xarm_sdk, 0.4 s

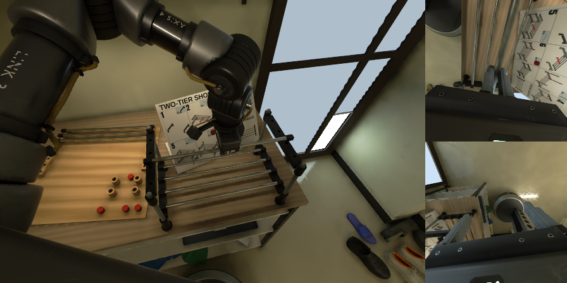R 382 -420 394, 0 0 -100, -84 -54 0, 110. L 473 64 266, 14 6 -99, 90 41 15, 10. Head 13 49. Camera 126 16 706, 64 14 -76, 22 -98 0
right.set_servo_cartesian([382.4, -420.3, 394.0, -179.9, 0.0, -57.4])
right.set_gripper_position(850)
left.set_servo_cartesian([472.7, 63.9, 265.9, 171.4, 0.3, 114.6])
left.set_gripper_position(80)
head.move(12.7, 49.4)

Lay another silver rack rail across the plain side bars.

right.set_servo_cartesian([382.5, -419.8, 394.3, -179.9, 0.0, -57.4])
left.set_servo_cartesian([473.6, 64.2, 257.1, 171.4, 0.3, 114.6])
left.set_gripper_position(0)
